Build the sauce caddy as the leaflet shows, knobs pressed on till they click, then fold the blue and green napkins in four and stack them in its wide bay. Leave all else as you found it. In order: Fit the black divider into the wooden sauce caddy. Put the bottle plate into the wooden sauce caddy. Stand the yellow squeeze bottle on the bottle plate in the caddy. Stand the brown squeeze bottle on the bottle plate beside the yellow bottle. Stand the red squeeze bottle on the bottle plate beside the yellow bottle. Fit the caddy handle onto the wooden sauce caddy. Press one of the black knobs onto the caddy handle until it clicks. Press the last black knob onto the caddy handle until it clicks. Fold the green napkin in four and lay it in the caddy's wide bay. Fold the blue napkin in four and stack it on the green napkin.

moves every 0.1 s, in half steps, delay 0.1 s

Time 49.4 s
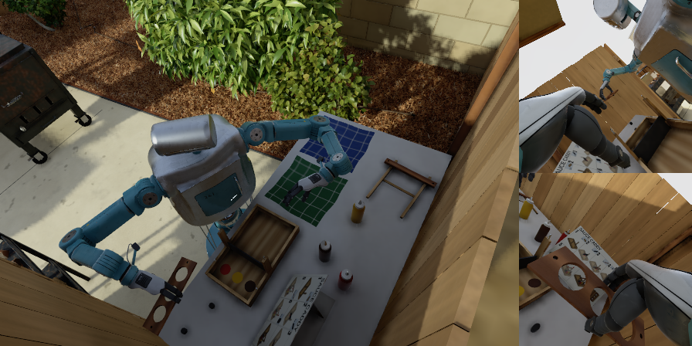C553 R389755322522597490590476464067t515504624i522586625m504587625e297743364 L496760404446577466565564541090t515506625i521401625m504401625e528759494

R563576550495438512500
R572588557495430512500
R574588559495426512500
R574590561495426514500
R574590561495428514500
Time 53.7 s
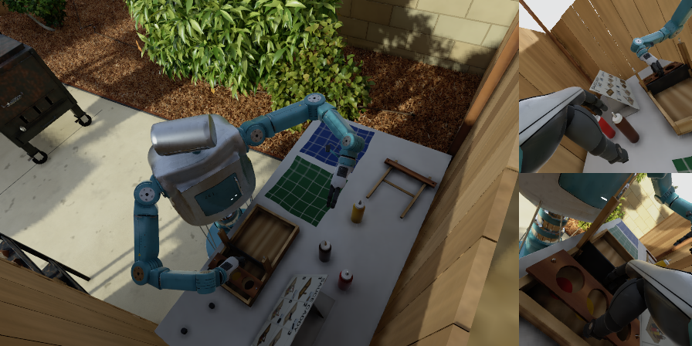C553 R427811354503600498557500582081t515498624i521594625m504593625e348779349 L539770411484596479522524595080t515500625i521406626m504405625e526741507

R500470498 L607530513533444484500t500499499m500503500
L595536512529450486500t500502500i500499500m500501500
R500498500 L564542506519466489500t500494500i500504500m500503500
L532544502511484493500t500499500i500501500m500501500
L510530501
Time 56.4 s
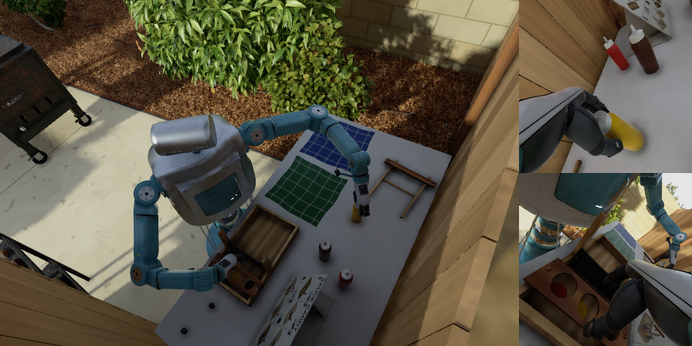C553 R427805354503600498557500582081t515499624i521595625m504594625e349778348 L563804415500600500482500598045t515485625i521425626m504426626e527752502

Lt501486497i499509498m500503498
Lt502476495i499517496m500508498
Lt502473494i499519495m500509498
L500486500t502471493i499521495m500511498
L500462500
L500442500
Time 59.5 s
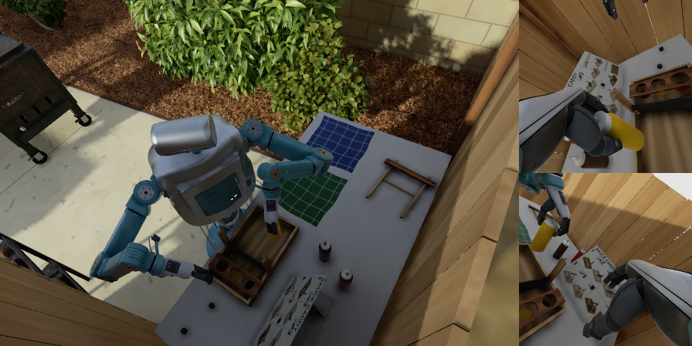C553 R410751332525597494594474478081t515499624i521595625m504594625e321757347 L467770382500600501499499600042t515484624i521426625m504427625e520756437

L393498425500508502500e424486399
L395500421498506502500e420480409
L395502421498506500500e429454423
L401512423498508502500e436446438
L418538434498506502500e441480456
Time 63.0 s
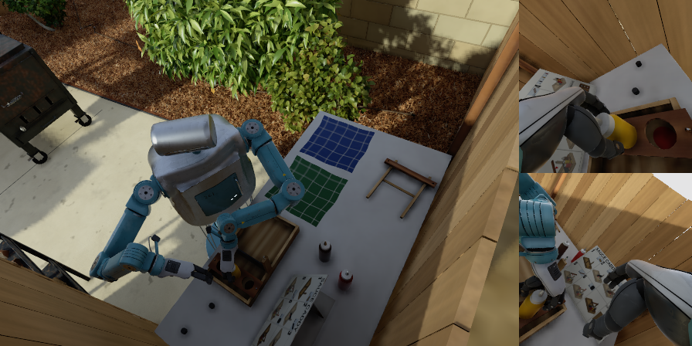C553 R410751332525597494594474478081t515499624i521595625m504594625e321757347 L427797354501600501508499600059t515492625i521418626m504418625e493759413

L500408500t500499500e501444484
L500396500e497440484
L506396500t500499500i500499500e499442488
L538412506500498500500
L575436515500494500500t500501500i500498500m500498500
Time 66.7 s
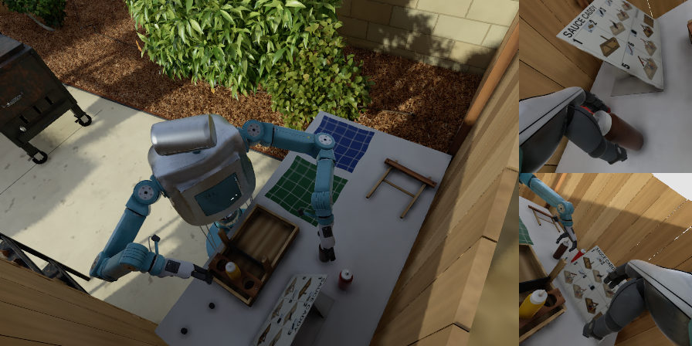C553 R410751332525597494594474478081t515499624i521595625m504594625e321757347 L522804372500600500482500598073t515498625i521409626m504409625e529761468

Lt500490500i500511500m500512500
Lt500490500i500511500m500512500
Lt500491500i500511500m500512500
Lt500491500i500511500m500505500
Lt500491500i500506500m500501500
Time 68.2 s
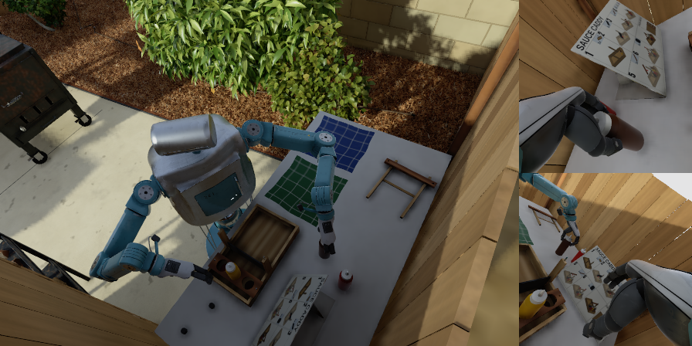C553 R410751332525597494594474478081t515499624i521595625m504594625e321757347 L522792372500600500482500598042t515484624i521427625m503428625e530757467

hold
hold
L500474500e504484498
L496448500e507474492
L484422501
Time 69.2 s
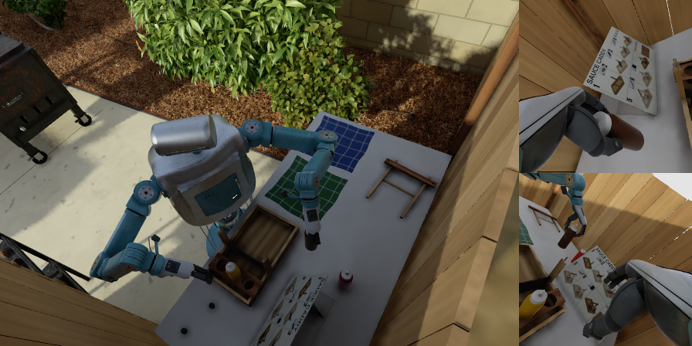C553 R410751332525597494594474478081t515499624i521595625m504594625e321757347 L502770374500600500486500599042t515484624i521427625m503428625e530749458

L377498510500508500500
L377500510500506500500e478496436
L377498510502508500500e473492428
L379498504502508500500
L381500488502508500500
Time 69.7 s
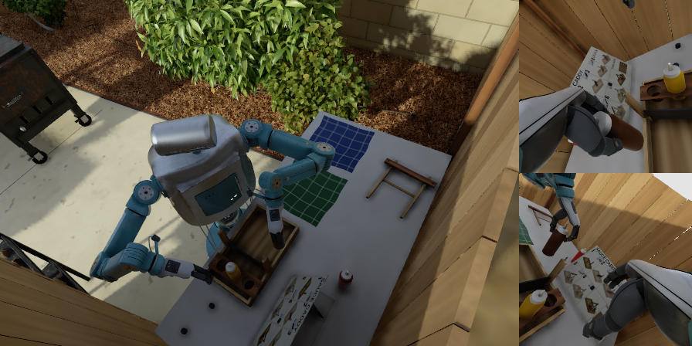C553 R410751332525597494594474478081t515499624i521595625m504594625e321757347 L470770376501600501493499600042t515484624i521427625m503428625e523748440

L386498468500510500500
L404498440500512500500t501470493
L424500413500512500500
L443506396500512502500
L455514393500512502500
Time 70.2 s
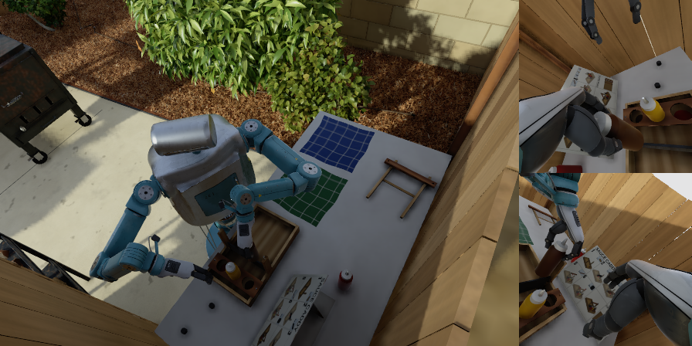C553 R410751332525597494594474478081t515499624i521595625m504594625e321757347 L446771359501600502502498600042t514485624i521427625m503428625e506747418

L470542408500510500500
L480566433498508500500e467526482
L492570463e488532497
L499556486e500528506
L502532498t502471493i500518496
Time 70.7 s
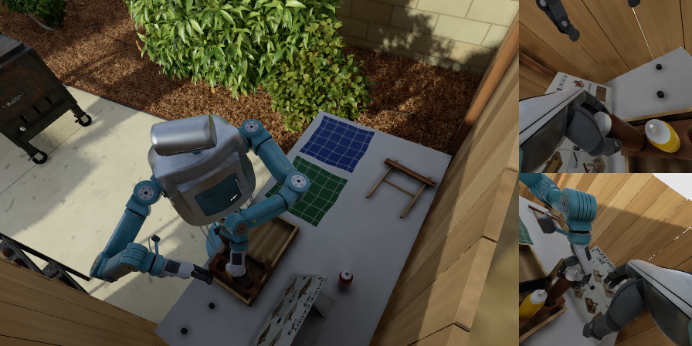C553 R410751332525597494594474478081t515499624i521595625m504594625e321757347 L441785344501600502508498600042t514485624i521427625m503428625e497752413

L502512500
hold
hold
Lt502472494m501510497
hold
hold
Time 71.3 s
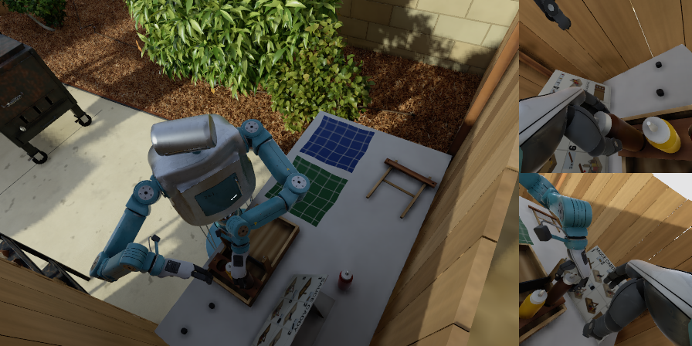C553 R410751332525597494594474478081t515499624i521595625m504594625e321757347 L441787344501600501508499600042t514485624i522427625m504428625e498753414

L500508502
L500518502
L500526500t502473494i499517496
L502532500498500500500
L500538500
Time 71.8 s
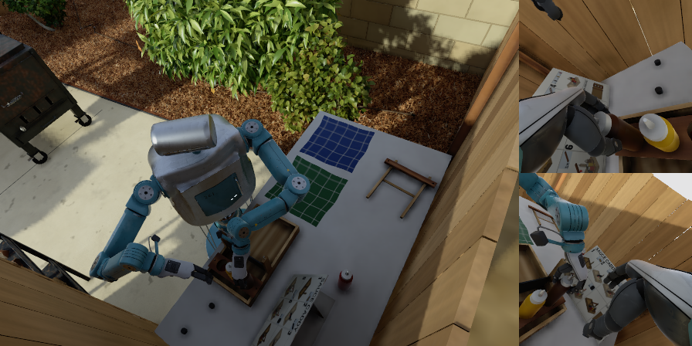C553 R410751332525597494594474478081t515499624i521595625m504594625e321757347 L441792344501600501508499600042t514485624i522427625m504428625e498756415

L500542500
L500542500
L500538500
L500522500
hold
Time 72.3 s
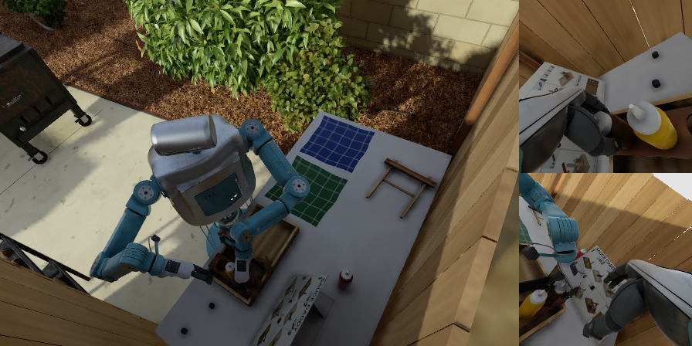C553 R410751332525597494594474478081t515499624i521595625m504594625e321757347 L441802344501600501508499600042t514485624i521427625m504428625e498762416

hold
Lt502479496i499513497m501507498
Lt501493499i500504499m500503499
Lt500501500i500499500m500499500
Lt500501500i500499500m500499500
Lt500501500i500498500m500498500
L500494500t500502500i500498500m500498500
L500474500t500505500i500494500m500493500
L498448500t501507500i500490500m500490500
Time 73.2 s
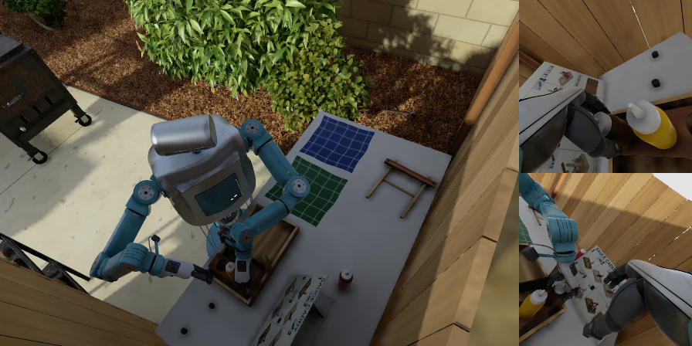C553 R410751332525597494594474478081t515499624i521595625m504594625e321757347 L441800344501600501508499600051t514489624i522423626m504423625e498761416

L498422500t501503500i500492500e503454486
L500404500e503442484
L502392500e499438484
L502386500t501499500e495436486
L504380500e493430488
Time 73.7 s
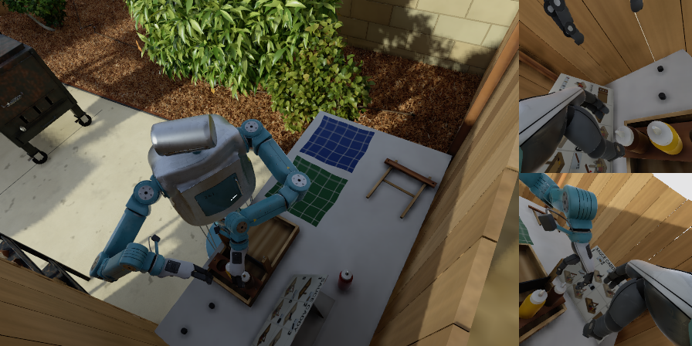C553 R410751332525597494594474478081t515499624i521595625m504594625e321757347 L441774344501600500508500600062t515492624i522415626m504415625e498747412

L512378501502498500500m500499500
L542392499500492500500
L576414499500488500500t500501500i499498500m500499500
L606448499500484500500m500499500
L620476498500482500500t500502500i500498500m500498500
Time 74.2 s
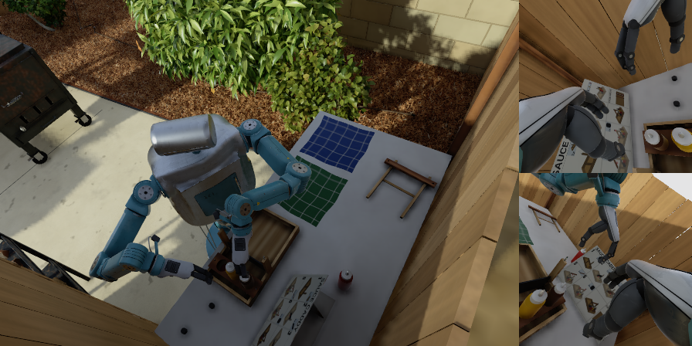C553 R410751332525597494594474478081t515499624i521595625m504594625e321757348 L456749344500600501500499600063t515492624i521414626m504414625e502733415

L626494498500480500500
L628500498500480500500t500502500i500498500m500498500
L628502498500480500500i500499500
L628500498500480500500t500502500i500498500m500498500e538496539
L628500498500480500500
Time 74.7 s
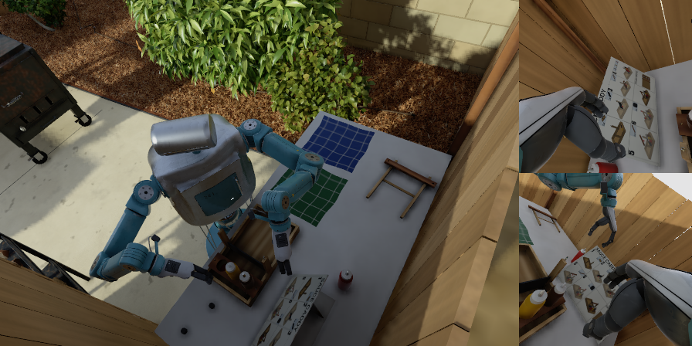C553 R410751332525597494594474478081t515499624i521595625m504594625e321757347 L489749343499600501482499598067t515494624i521412626m504412625e514734425

L628500498498480498500t500502500i500498500m500498500
L626500498498480498500
L626502498500480500500t500502500i500498500
L624512498500480500500i500499500m500499500
L618530498498480498500t500502500i500499500
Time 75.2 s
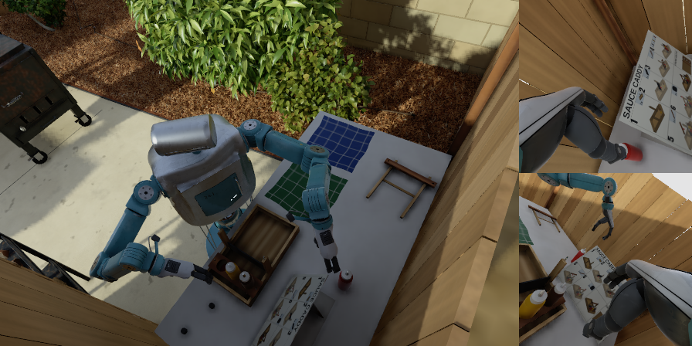C553 R410751332525597494594474478081t515499624i521595625m504594625e321757347 L523750343499600501465499594072t515497624i521409626m504410625e518733430

L594566498498484498500t500501500
L564596498500490498500e511542517
L532614500e513552521
L510612501
L498594500
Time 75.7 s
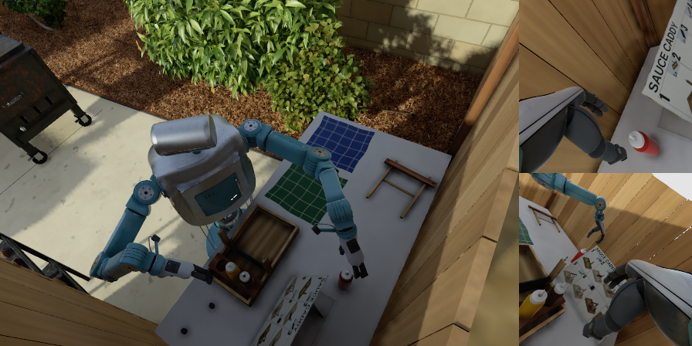C553 R410751332525597494594474478081t515499624i521595625m504594625e321757347 L538773343500600501457499590073t515497624i521409626m504409625e520744434

L498568500
L500536500
L500512500
hold
hold
L500524498
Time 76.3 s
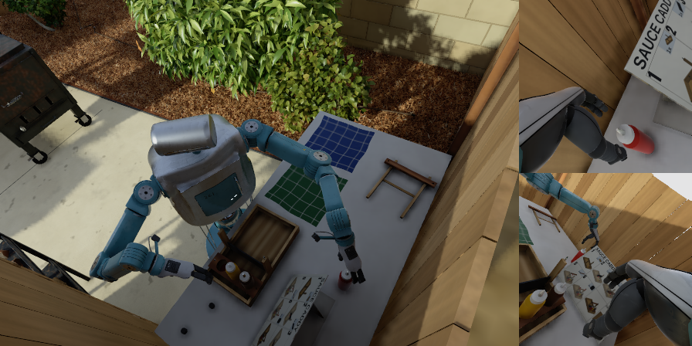C553 R410751332525597494594474478081t515499624i521595625m504594625e321757347 L538783343500600500457500590073t515497624i521409626m504409625e521749436

L500550498
L500574500
L500582500
L500574500
L500558500
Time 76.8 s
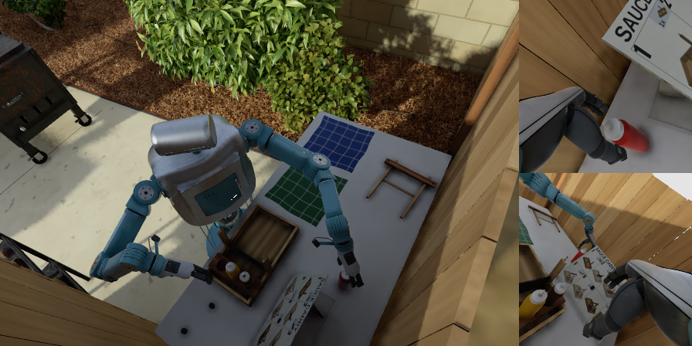C553 R410751332525597494594474478081t515499624i521595625m504594625e321757347 L538798343500600500457500590073t515497624i521409626m504409625e519757436

L500532500
hold
hold
L498500500t500498500i500502500m500503500
Lt500492500i500507500m500508500
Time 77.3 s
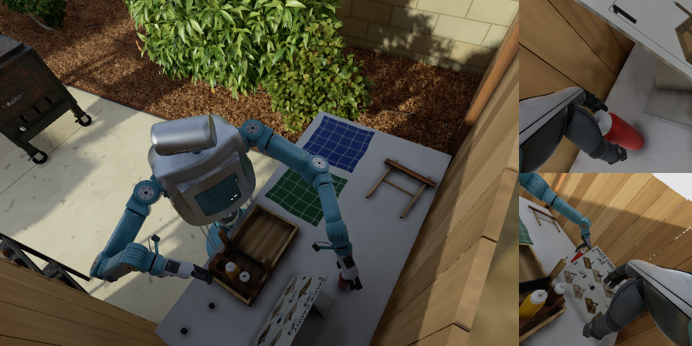C553 R410751332525597494594474478081t515499624i521595625m504594625e321757347 L538804342500600500457500590072t515497624i521409626m504410625e519759436

Lt500488500i500511500m500512500
Lt500489500i500511500m500512500
Lt500490500i500511500m500512500
Lt500490500i500511500m500505500
Lt500503500i500502500m500501500
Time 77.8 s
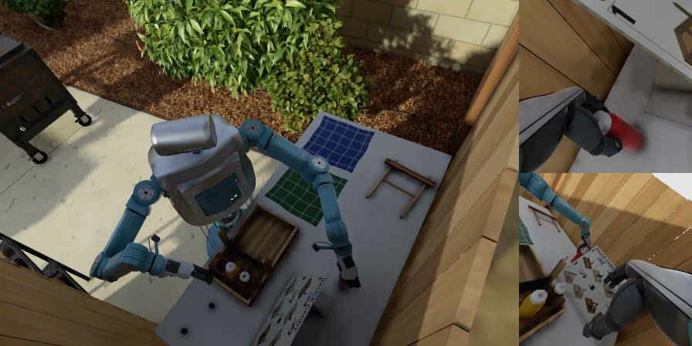C553 R410751332525597494594474478081t515499624i521595625m504594625e321757347 L538804342500600500457500590045t515484625i521424626m504425626e519759437

Lt501492499i500505499m501503499
Lt502480496i499512497m501507498
Lt502471493i499518496m500510497
L500496500i499517496
L500474500t502471492i499520495m500512497
L500450498e508472501
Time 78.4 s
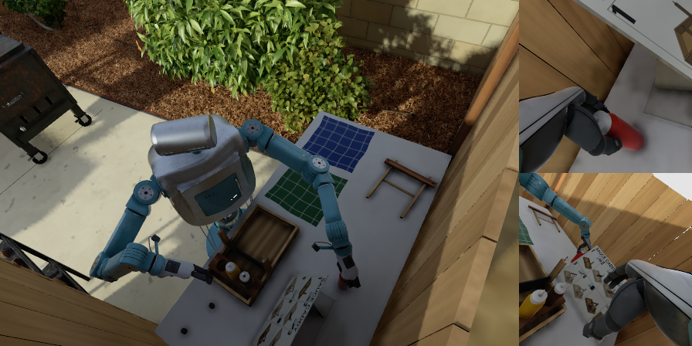C553 R410751332525597494594474478081t515499624i521595625m504594625e321757347 L538804343500600501457500590042t515483624i521425625m503426625e519758437

L500438500
L500440500
L500462500
hold
hold
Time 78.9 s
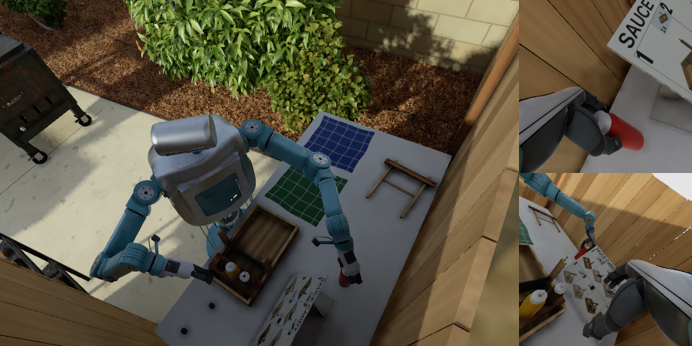C553 R410751332525597494594474478081t515499624i521595625m504594625e321757347 L538791342500600500457500590042t516483624i521425625m503426625e520753436

hold
L500472500
L500444500
L500410500
L498390500
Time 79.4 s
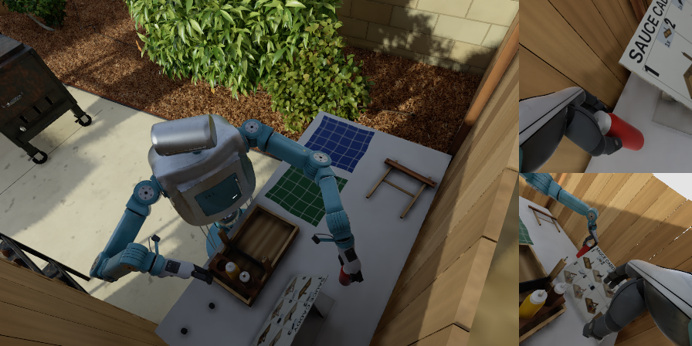C553 R410751332525597494594474478081t515499624i521595625m504594625e321757347 L538781342500600500457500590042t516483624i521425625m503426625e520748435

L492374503
L479376509500502500500
L447396519500508500500e504450504
L416422533500514500500
L395458543500516500500
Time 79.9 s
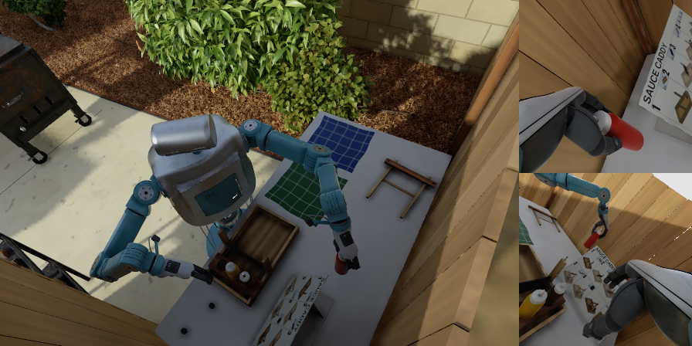C553 R410751332525597494594474478081t515499624i521595625m504594625e321757347 L527753346500600500462500593042t516483624i521425625m503426625e521735435

L385482547500518502500t501471492
L379500546502518502500
L377500546502518500500
L377500548502520500500e500502500
L377500548502520502500e496500494
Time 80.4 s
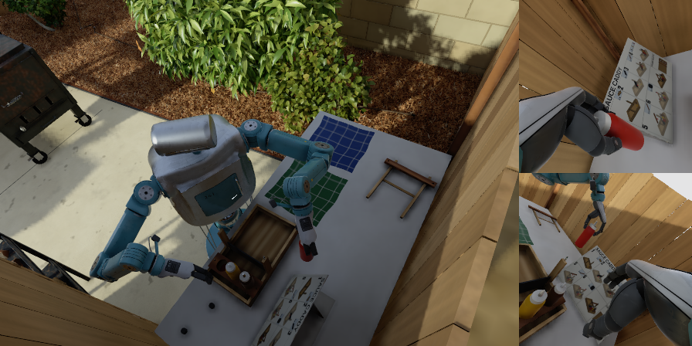C553 R410751332525597494594474478081t515499624i521595625m504594625e321757347 L496751358501600499478501598042t515483624i521425625m503426625e523737438

L377502548502518502500e489496483
L377502546502518502500
L377500546500520502500
L377500548500520502500
L377498548502520502500e465470456
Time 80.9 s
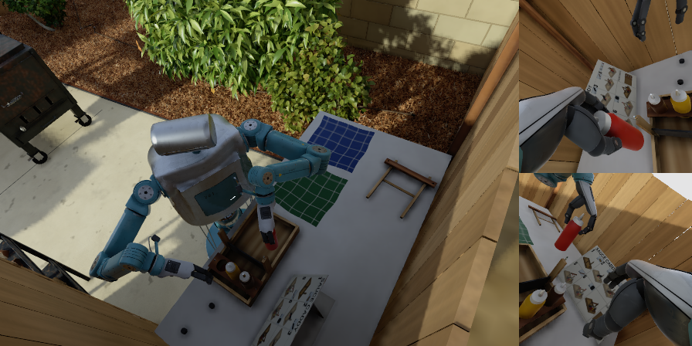C553 R410751332525597494594474478081t515499624i521595625m504594625e321757348 L464751371501600499495501600042t515483624i521425625m503426625e518736431

L377498546502520500500e463458455
L377500542502520500500e451462449
L378500534500524502500e438472444
L385498506500534502500e439470452
L399498477500542500500t500471492e444476460
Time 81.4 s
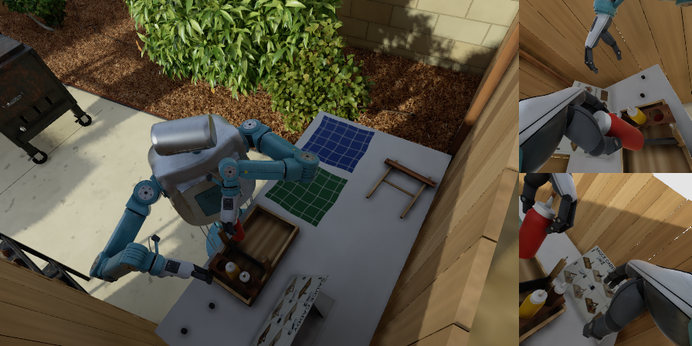C553 R410751332525597494594474478081t515499624i521595625m504594625e321757347 L432751380501600500517500599042t515483624i521425625m503426625e504727417

L426498461500538500500e458494469
L451502457500532502500e471510478
L459512451500532502500
L458528445500536500500
L463564451500530500500
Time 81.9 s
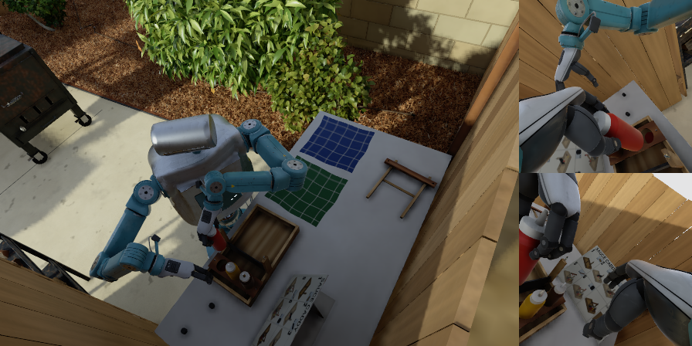C553 R410751332525597494594474478081t515499624i521595625m504594625e321757347 L417754368501600500548499588042t514483624i521425625m503426626e494729410

L476600466498522502500
L491618483
L498616494t502471493
L500596500500500500500
L500570502
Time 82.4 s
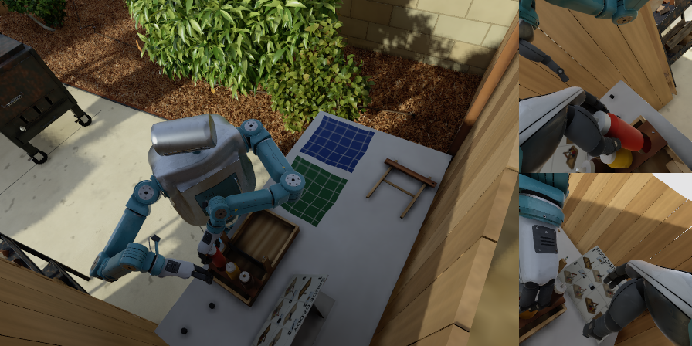C553 R410751332525597494594474478081t515499624i521595625m504594625e321757347 L413781364501600500557500582042t514483624i521425625m503426626e494747410

L502536500
Lt503472493i500519495
hold
hold
L498510500
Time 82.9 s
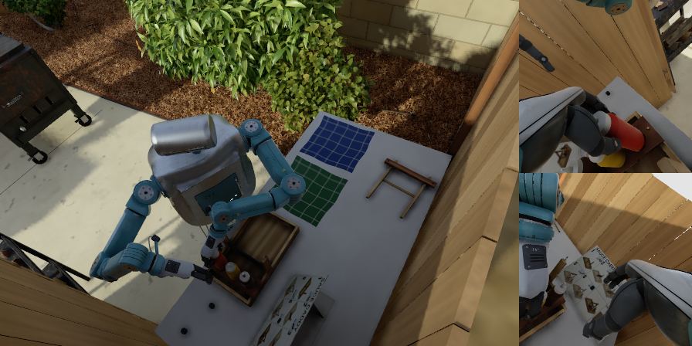C553 R410751332525597494594474478081t515499624i521595625m504594625e321757347 L413786364501600500557500582042t514483624i522426625m504426626e494750411

L498522502
L498528502e502512502
L500530500498500500500e504512504
L500538500e502518506
L500542500
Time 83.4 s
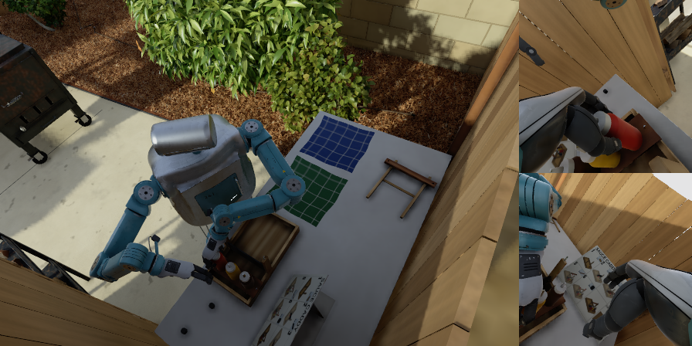C553 R410751332525597494594474478081t515499624i521595625m504594625e321757347 L413794364501600499557500582042t514483624i522426625m504426626e494754412

L500544500
L500538500
L500522500
hold
hold
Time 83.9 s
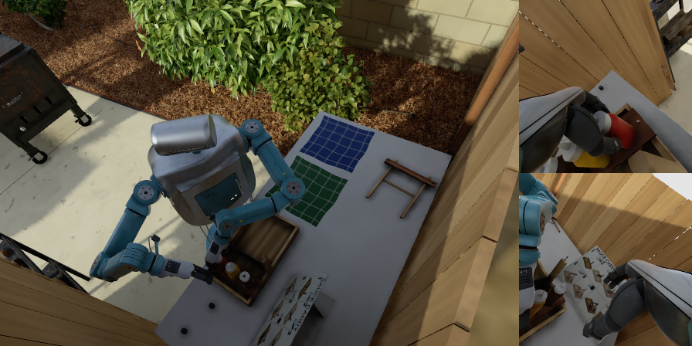C553 R410751332525597494594474478081t515499624i521595625m504594625e321757348 L413802364501600499557501582042t514483624i522426625m504426626e494758413

Lt502486498i499509499m501506499
Lt501500500i500501500m500501500
Lt500501500i500499500m500499500
Lt499501500i500499500m500498500
Lt499501500i500498500m500498500
L500496500t500502500i500498500m500497500
L500478500t500507500i500491500m500492500
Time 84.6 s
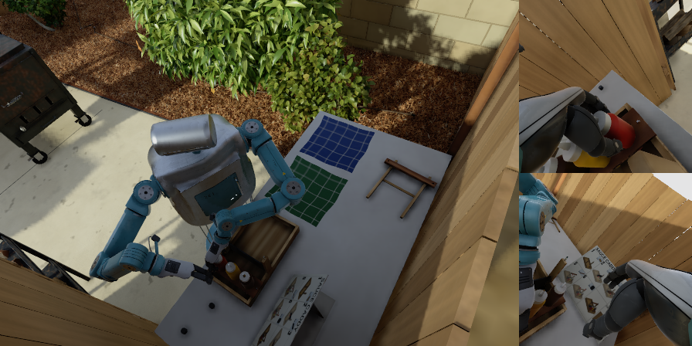C553 R410751332525597494594474478081t515499624i521595625m504594625e321757347 L413802364501600499557500582047t514486624i522423626m504424626e494758413

L500454500t501506500m500492500
L500430500t501504500i499495500
L500414500t501501500
L500408500e499442488
L500410500e499442490
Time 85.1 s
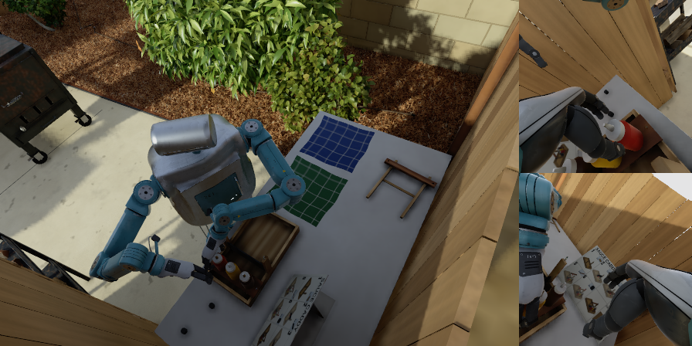C553 R410751332525597494594474478081t515499624i521595625m504594625e321757347 L413786364500600499557501582061t515492624i521415626m504416626e494748410

L500424500t500499500
L500444500
L500470500
L500488500
L500498500
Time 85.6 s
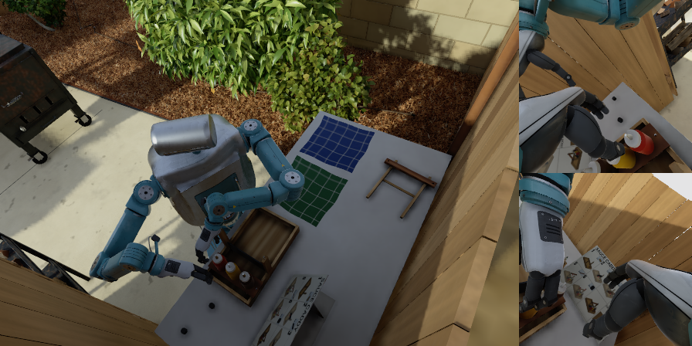C553 R410751332525597494594474478081t515499624i521595625m504594625e321757347 L413771364501600499557500582061t515491624i521416626m504416626e493740409

hold
hold
B500502502
B501507508
B503513516
B504520524
